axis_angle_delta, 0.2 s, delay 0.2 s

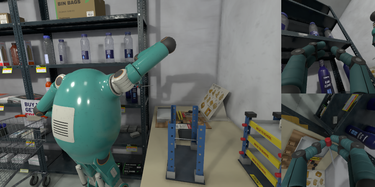R 410 -100 332, 31 23 -92, 45 82 36, 7, tips 0 -13 144, 12 13 146, -12 11 145. L 289 255 320, 50 -26 83, -6 -96 -27, 12, tips 0 15 145, 12 -14 146, -12 -14 147. Base. Camera -672 -736 539, 85 48 -21, 49 -87 -3

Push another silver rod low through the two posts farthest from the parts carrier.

right position: 0.0 0.0 0.0; rotation: 0.06 -1.00 -0.06 0.1; gripper: 0.0; thumb: 0.0 0.9 -0.4; index: 0.0 -0.9 -0.3; middle: 0.0 -0.5 -0.2
left position: 0.0 0.0 0.0; gripper: 1.2; thumb: 0.0 0.0 0.0; index: 0.0 0.0 -0.1; middle: 0.0 0.0 0.0
base: -2.0 -1.6 -5.5
